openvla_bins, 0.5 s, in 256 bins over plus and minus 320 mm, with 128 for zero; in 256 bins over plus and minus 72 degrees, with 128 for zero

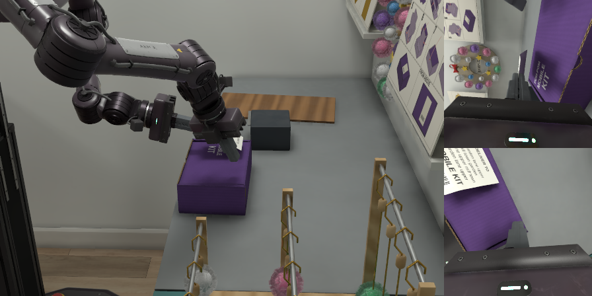R 26 16 1382, 37 72 59, 86 -4 -50, 0. L -53 -54 1507, 98 21 0, -19 87 45, 0. Base. Camera 767, -2 -90 -44

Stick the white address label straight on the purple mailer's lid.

128 124 153 130 117 149 0 125 151 112 128 128 128 0 128 128 128
